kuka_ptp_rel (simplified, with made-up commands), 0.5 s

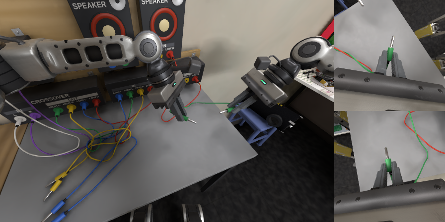R joints 90 68 -96 103 122 -71 -83, 407 -222 929, -9 57 -82, 94 32 12, 12. L joints 88 23 -88 101 107 -70 -43, 368 -44 938, -21 -42 -88, -89 46 0, 12. Torso joints 374. Base. Head 0 49. Camera 118 0 1244, 66 0 -75, 0 -100 0

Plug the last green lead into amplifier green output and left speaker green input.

R: PTP_REL {A1 6.05, A2 -4.07, A3 -3.56, A4 10.53, A5 -19.91, A6 15.35, A7 56.12}
R: GRIP(0.0)
L: PTP_REL {A1 9.90, A2 13.10, A3 -2.76, A4 17.39, A5 -11.50, A6 7.08, A7 45.83}
L: GRIP(0.0)
